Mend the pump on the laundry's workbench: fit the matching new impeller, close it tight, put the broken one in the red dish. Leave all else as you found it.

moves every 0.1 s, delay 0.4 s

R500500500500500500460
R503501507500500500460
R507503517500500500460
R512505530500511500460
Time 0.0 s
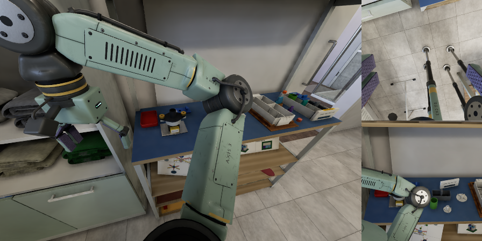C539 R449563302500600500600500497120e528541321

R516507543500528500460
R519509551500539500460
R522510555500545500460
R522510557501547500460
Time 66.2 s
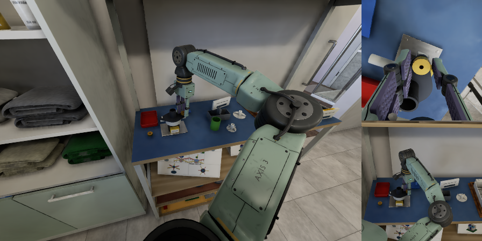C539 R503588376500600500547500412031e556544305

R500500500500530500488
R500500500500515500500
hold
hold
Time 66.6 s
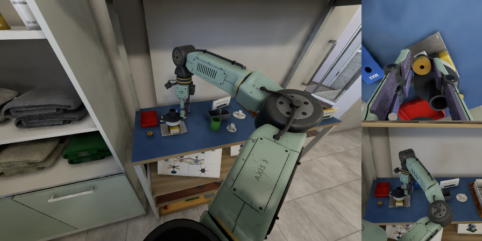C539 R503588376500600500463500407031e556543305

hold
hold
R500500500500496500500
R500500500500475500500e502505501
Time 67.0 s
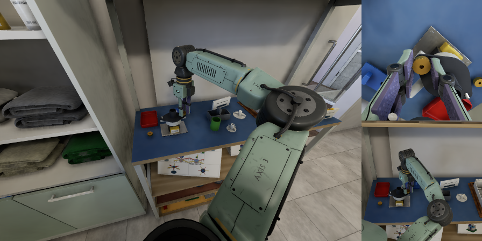C539 R503588376500600500438500421024e555541304

R500499500500453500500
R500499500500443500500e504515506
R500499500500441500500
R500499500500441500500e502514506
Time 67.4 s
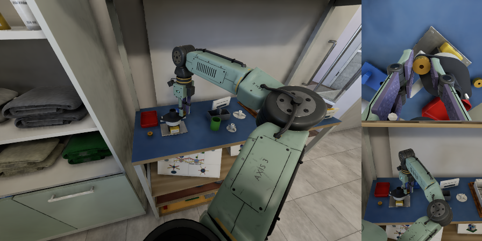C539 R503588376500600500440500420024e555541304

R500499500500442501500
R500499500500440500500e501513505
R500499500500440500500
R500499500500441500500e500508504
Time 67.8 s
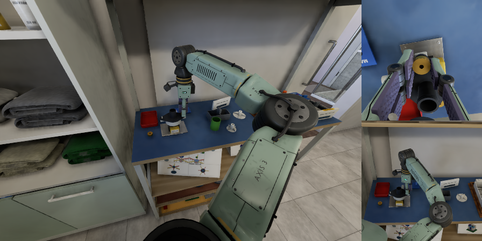C539 R503588376500600500515500401024e557547307

R500499500500441500500e500497499
R500499500500440500500e499497500
R500499500500440500500e499502502
R500498500500441500500e499498500
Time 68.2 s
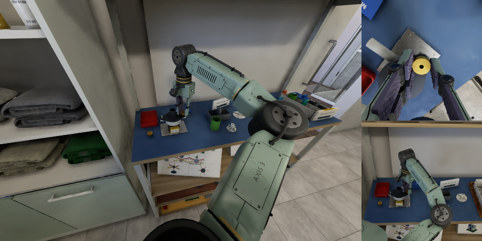C539 R503588376500600500586500449024e557553309

R500498500500441500500e499500501
R500498500500441500500e499500501
R500498500500442500500e499495499
R500498500500441500500
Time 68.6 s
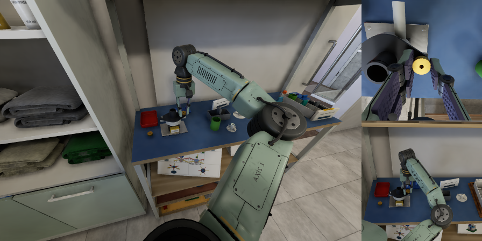C539 R503588376500600500594500535024e557554309

R500498500500441500500e499497500
R500498500500440500500e499495499
R500498500500442500500e499502502
R500498500500441500500e499498500
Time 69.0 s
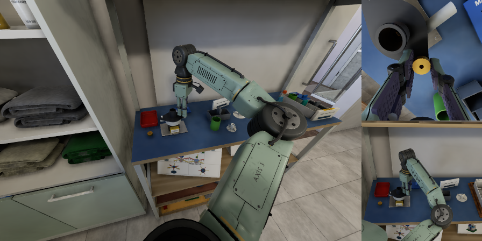C539 R503588376500600500531500595024e557553309

R500497500500440500500e499497499
R500497500500440500500e500503501
R500497500500441500500e499496499
R500497500501442500500e500497499
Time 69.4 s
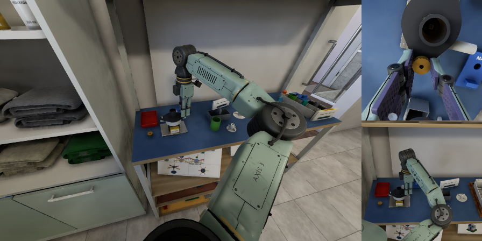C539 R503588376500600500446500584024e557554309

R500497500501444500500
R500497500500455500500e499507504
R500497500500471500500
R500497500500485500500
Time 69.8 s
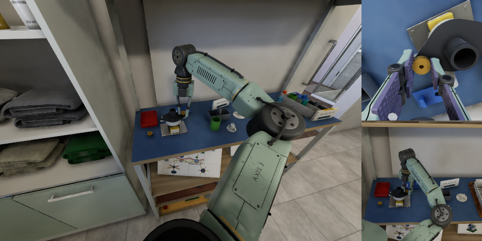C539 R503588376500600500400500509024e557553309

hold
hold
R500500500500500500500
hold
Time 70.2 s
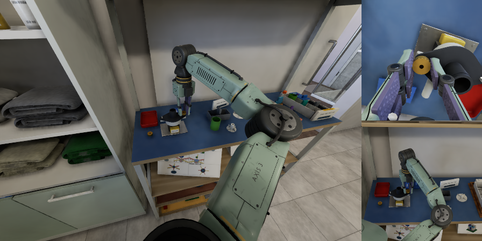C539 R503588376500600500416500446024e557556310

hold
hold
R500500500500500500510
R500500500500500500507
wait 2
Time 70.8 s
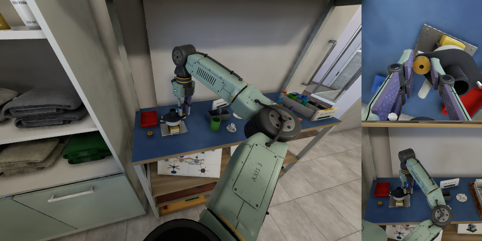C539 R503588376500600500418500442024e557556311

R500500500500502500500
R500500500500521500500
R501500500500544500500e500490496
R501500500500556500500
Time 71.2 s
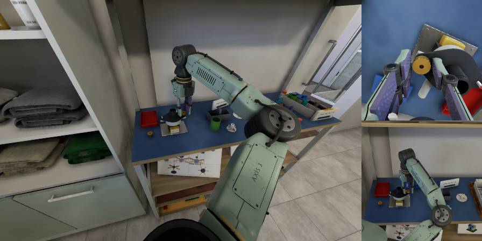C539 R503588376500600500418500442031e557556311

R501499500500559500500e500487494
R500500500500558500500
R500500500500558500500e499486494
R500500500500559500500
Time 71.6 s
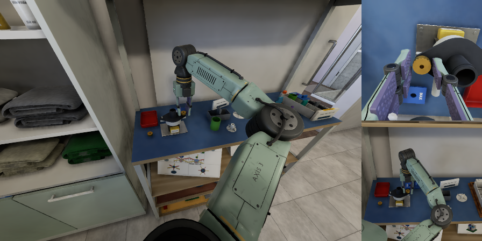C539 R503588376500600500404500471031e557555310

R500499500500560500500e498484493
R500500500500557500500
R500500500500557500500e499496498
R500500500500558500500
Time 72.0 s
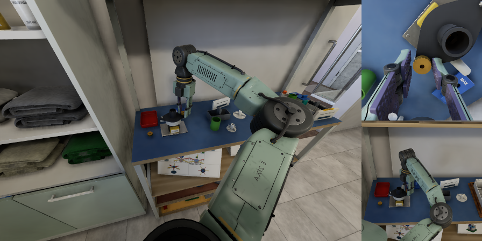C539 R503588376500600500425500566031e557549308

R500500500500559500500e500502501
R500499500500558500500
R500500500500559500500e500501501
R500500500500559500500
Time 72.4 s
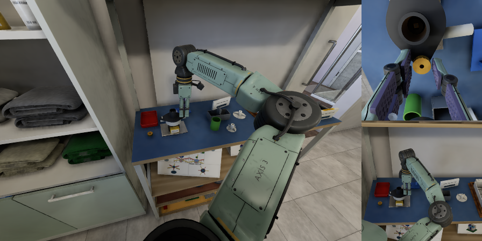C539 R503588376500600500493500600031e556545306

R500500500500559500500e500498499
R500500500500558500500e500501501
R500500500500559500500e500502501
R500500500500558500500e500502501
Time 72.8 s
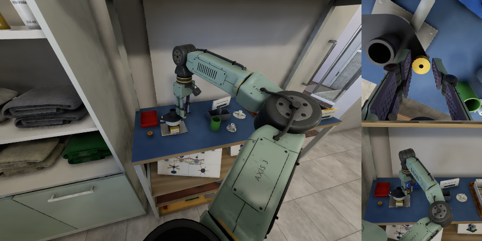C539 R503588376500600500581500559031e556544305

R500500500500559500500
R500500500500558500500e500500500
R500500500500559500500
R500500500500559500500e500501501
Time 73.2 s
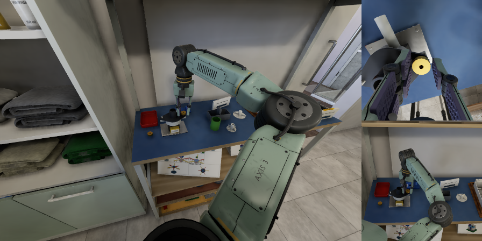C539 R503588376500600500597500474031e556544305

R500500500500560500500
R500500500500558500500
R500500500500558500500e499495498
R500500499500546500500e501502500
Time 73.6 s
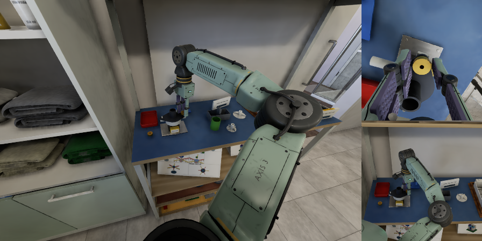C539 R503588376500600500541500409031e556544305

R500500500500531500489
R500500500500516500500
R499500500500506500500
R500500500
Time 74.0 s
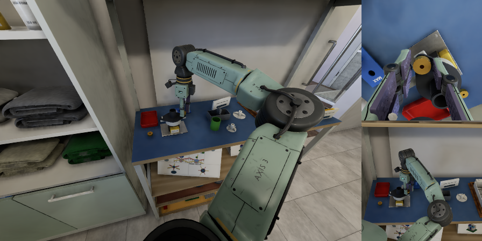C539 R503588376500600500457500410031e555542305

hold
R500500501500499500494
R500500501500498500500
R500500501501480500500
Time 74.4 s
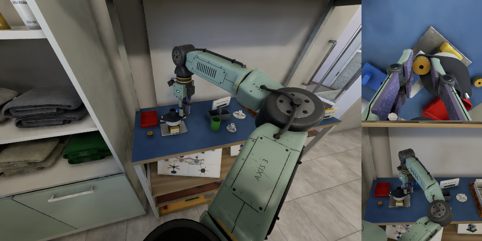C539 R503588376500600500438500421024e555542305

R500500500500456500500e504511503
R500500501500444500500
R500500500500442501500e503515506
R500499500500442501500
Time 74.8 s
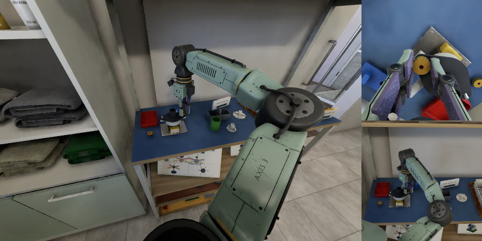C539 R503588376500600500442500418024e555542305

R500499500500440500500e502515506
R499499500500441500500e500512506
R499499500500441500500
R499499500500441500500e500501501
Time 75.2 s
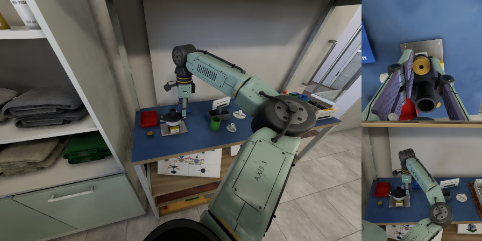C539 R503588376500600500521500402024e557548307

R500499500500441500500e500496498
R500499500500442500500e500502501
R500499499500441500500e499498500
R500499499500442500500e500497499
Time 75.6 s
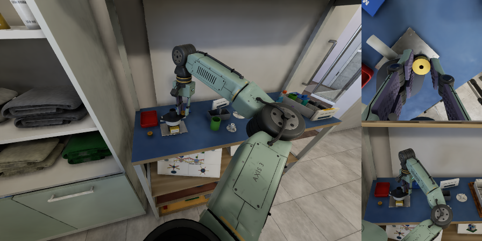C539 R503588376500600500584500445024e557554310

R500499499500441500500e499499501
R500498499499442500500e499497500
R500498499500442499500e499500501
R500498499500442500500e499500501
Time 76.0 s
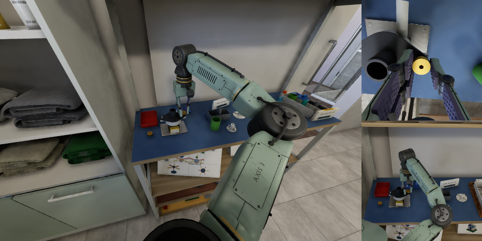C539 R503588376500600501591500542024e557553309

R500498499500440500500e499496499
R500498499500442500500
R501498499500441499500e499499501
R501498500500441500500e499495499
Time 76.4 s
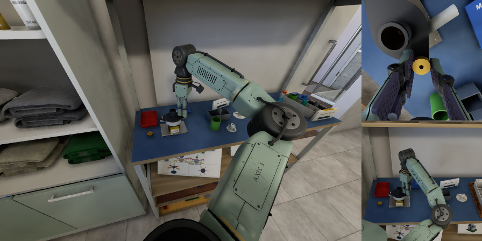C539 R503588376500600500524500597024e557553309

R501498500500441500500
R501498500500442500500e499498500
R501498500500442500500e499494498
R501498500501442500500
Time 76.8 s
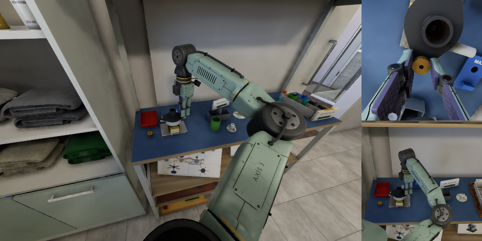C539 R503588376500600500449500586024e557554309

R501497500501443500500e500509504
R500497500500454500500
R500497500500467500500
R500497501501483500500e500499500
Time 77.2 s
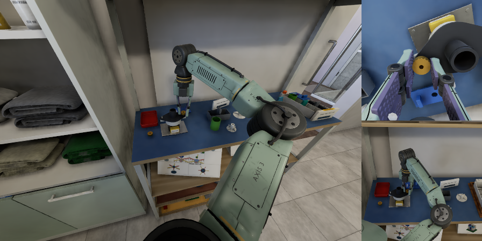C539 R503587376500600500400500502024e557553309

R500497501501494500500
hold
hold
R500500500500500500500
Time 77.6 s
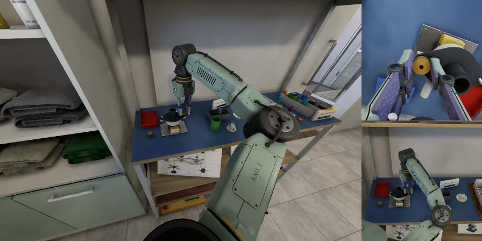C539 R503587376500600499417500445024e557557311

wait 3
R500500500500500500510
R500500500500500500507
hold
hold
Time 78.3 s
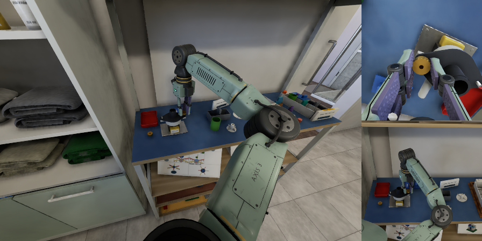C539 R503588376500600500418500442024e557557311

R500500500500506500500
R500500500501527500500
R500500501501548500500e501490495
R500500501500556500500
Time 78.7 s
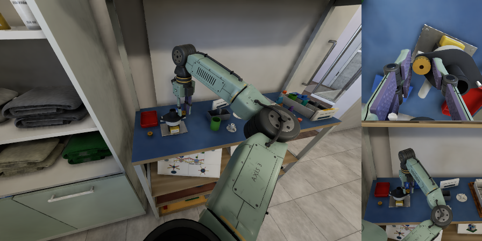C539 R503588376500600500418500442031e557557311

R501500500500557500500e500488495
R501500500500557500500e500486493
R501500500500558500500
R500500500500557500500e499487494
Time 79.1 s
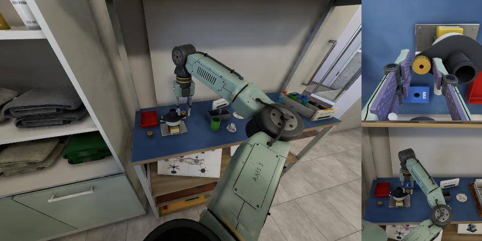C539 R503588376500600500402500478031e557555310

R500500500500558500500
R500499500500557500500e497484493
R500500500500557500500e499493496
R500500500500558500500
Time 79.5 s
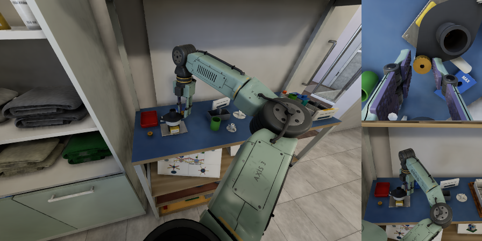C539 R503588377500600500427500569031e557550308

R500500500500558500500e500499499
R500499500500558500500e501501500
R500500500501557500500
R500500500500557500500e500501500
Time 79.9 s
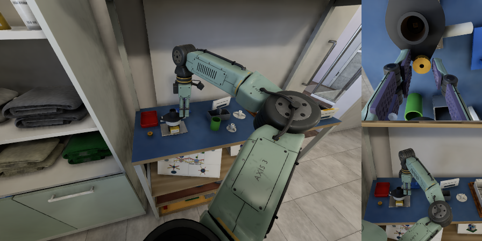C539 R503588376500600500506500600031e556545306

R500500500500557500500
R500500500500559500500e500502501
R500500500500558500500
R500500500500558500500e501503501
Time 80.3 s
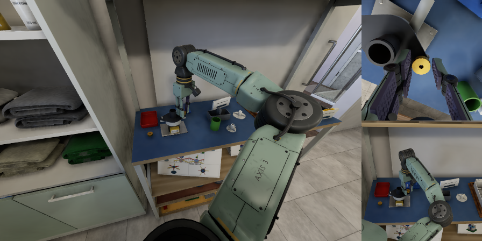C539 R503588376500600500580500560031e556544305

R500500500500558500500
R500500500500558500500e500500500
R500500500500557500500e500500500
R500500500500557500500
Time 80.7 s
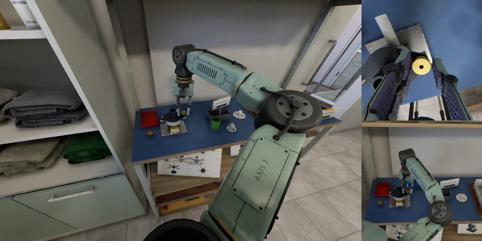C539 R503588376500600500599500488031e556544305

R500500500500557500500e501501500
R500500500500558500500
R500501500500553500500
R500499500500542500500
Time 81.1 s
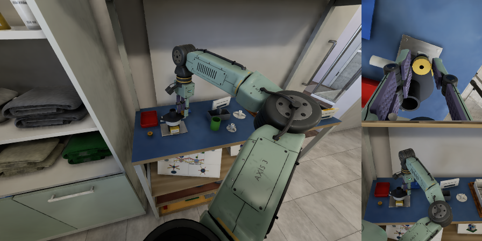C539 R503588376500600500544500410031e556544306

R499499499500526500488e497491496
R500500500500513500500
hold
hold
